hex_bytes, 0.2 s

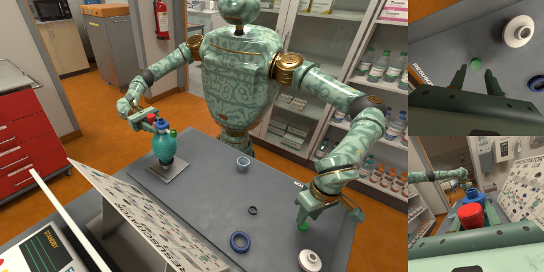R -145 420 591, 76 1 -64, -64 1 -76, 38. L 318 559 336, 0 100 1, -94 1 -34, 42. Base. Camera 625, 1 61 79, 100 -2 0

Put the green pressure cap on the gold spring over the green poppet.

800800800800800800B1E8067FE8558058087EB9EE800800800
